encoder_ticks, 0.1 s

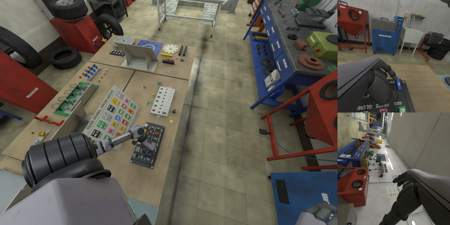R joints -11 52 135 154 46 -163, 509 -375 1269, 72 -62 -30, 67 53 52, 96, tips 15 -12 123, 26 105 124, 5 106 125, -16 106 122, -40 102 103. L joints -28 26 103 77 -76 -37, 159 227 902, -55 -44 -71, -69 71 9, 12, tips 12 -28 124, 22 -64 125, 5 -45 62, -12 -43 56, -28 -41 51. Torso joints 668. Base. Camera 201 51 1763, 31 38 -87, 78 -63 0
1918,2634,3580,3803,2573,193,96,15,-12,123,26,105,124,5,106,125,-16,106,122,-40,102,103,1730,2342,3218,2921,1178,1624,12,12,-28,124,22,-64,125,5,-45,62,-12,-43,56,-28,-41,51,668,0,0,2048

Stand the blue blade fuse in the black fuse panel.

1917,2638,3581,3803,2574,196,96,15,-12,123,26,105,124,5,106,125,-16,106,122,-40,102,103,1731,2334,3209,2914,1178,1615,0,17,-55,114,20,-39,114,5,-45,62,-12,-43,56,-28,-41,51,667,0,0,2048
